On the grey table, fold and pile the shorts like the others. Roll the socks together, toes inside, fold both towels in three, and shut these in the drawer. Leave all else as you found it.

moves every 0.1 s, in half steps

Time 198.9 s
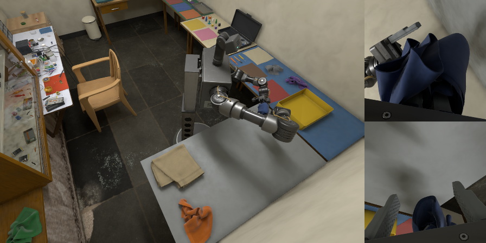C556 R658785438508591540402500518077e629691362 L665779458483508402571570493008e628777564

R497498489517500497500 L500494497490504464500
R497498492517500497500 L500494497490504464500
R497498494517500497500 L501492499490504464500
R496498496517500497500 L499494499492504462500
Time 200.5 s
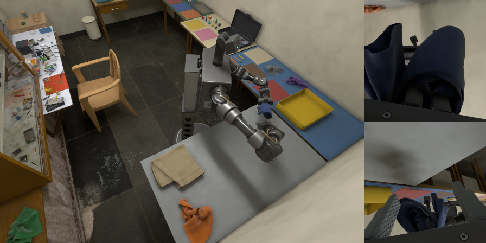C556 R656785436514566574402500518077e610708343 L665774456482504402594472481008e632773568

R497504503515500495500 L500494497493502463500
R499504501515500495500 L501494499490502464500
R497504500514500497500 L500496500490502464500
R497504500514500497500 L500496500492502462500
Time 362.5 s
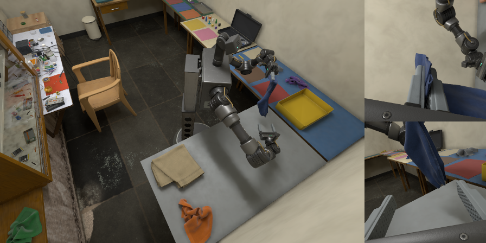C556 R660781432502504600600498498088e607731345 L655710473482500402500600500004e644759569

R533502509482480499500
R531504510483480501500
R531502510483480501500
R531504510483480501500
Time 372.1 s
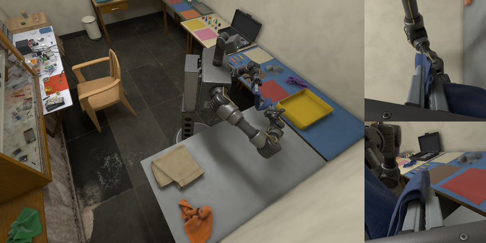C556 R669761468506506600599509493004e623728356 L636738472481500402508600498004e621782572

hold
R500500500500502500500 L500500500
hold
hold
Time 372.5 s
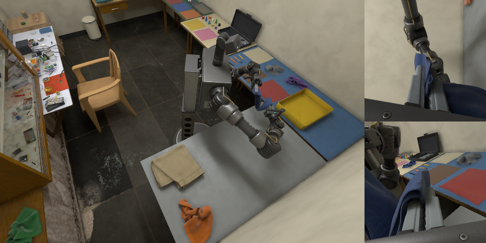C556 R669761468507506600599509493004e622728356 L636738472481500402508600499004e621782572

hold
hold
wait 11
R500496500502500507500 L500502500
R499494501505502515500 L500502500500500497500
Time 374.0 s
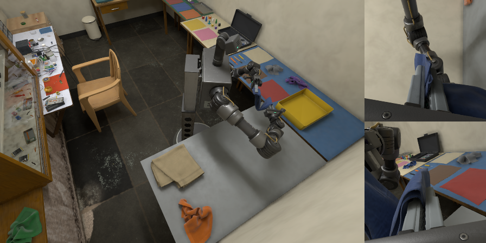C556 R669761468507505600599512493004e622728356 L636739472481500402509600499004e621782572

R500490500506502525500 L500504500498500493500
R500488500508504532500 L501506499497500492500
R500486500510504536500 L501508499498500493500
R499486501510504536500e496506499 L501506499500500492500
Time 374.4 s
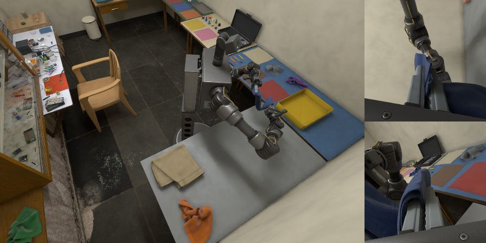C556 R669759468508501600594534492004e621730356 L637740472481500402514599497004e620782572

R501486501510502536500 L500506500498500490500
R501486501508502538500 L501506501498500490500
R500488500508504538500 L501508501498500493500
R500488500510504536500 L501508499498500493500
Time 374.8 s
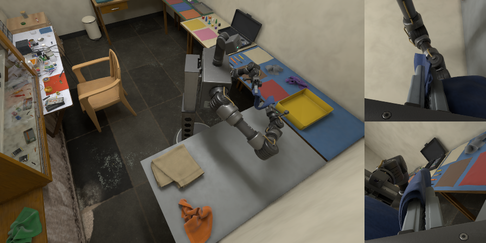C556 R669756468511498599581557492004e620731355 L637741472481500402520598496004e619782572

R500488500510504536500 L500508497498500490500
R500490500510504536500 L501506499498500490500
R500492500510504536500 L501506501498500490500
R501492499510502536500 L501508501497500492500
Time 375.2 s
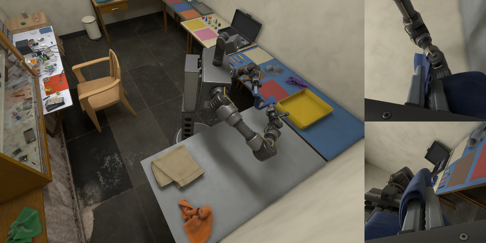C556 R670754468514495599564577495004e618734354 L637743472481500402526596495004e619783573

R503492500510502536500 L501508499497500492500
R503494500508504538500 L501508499500500492500
R500496500508504538500 L501506499500500492500
R500498500510504536500e496502496 L500508500498500490500
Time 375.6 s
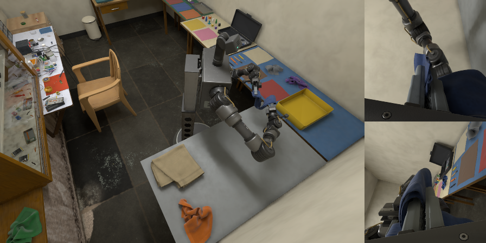C556 R670753468518493598542591499004e616736354 L638744472481500402532595494004e618783573

R500498500510502536500 L500508500497500492500
R500498500508498538500 L503508500498500493500
R500500500507496537500 L503508500498500493500
R500500500507498537500 L501508499498500493500
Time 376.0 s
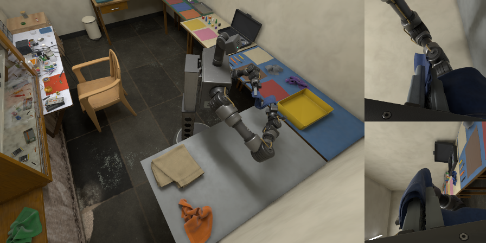C556 R670753468519493598517598504004e616736354 L638746472481500402537593493004e617784573

R500498500508498538500 L501508499498500493500
R499498501508498538500 L501508501498500493500
R499500501507496537500 L501510501498500493500
R500500500507496537500 L503510500498500493500
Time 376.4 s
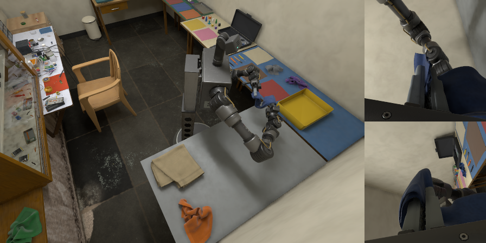C556 R670753468519493598491599509004e615738353 L638748472481500402541591492004e616785573

R500500500508498538500 L501508499500500492500
R500500500508498538500 L501508499500500492500
R500500500507498537500 L501510499498500493500
R500500500507496537500 L503510500498500493500
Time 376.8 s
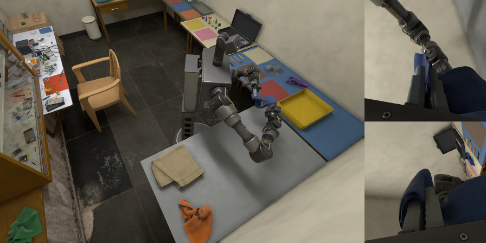C556 R670753468519493598468594513004e615739353 L639749471481500402545589491004e615785573

R500500500507498537500 L503510500498500493500
R500500500508498538500 L503508500498500493500
R499500501508498538500 L503508500498500493500
R499500501508496538500e501500501 L503510500498498493500
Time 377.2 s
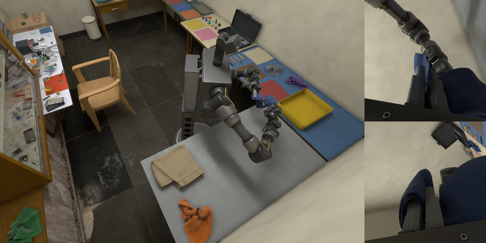C556 R670753468519493598442580517004e614740354 L639751471481500402550586490004e615785574

R500498500507496537500 L503510500498498493500
R500498500507498537500 L501510501498500493500
R500500500507498537500 L501510501500500492500
R500500500508498535500 L501510499500500492500
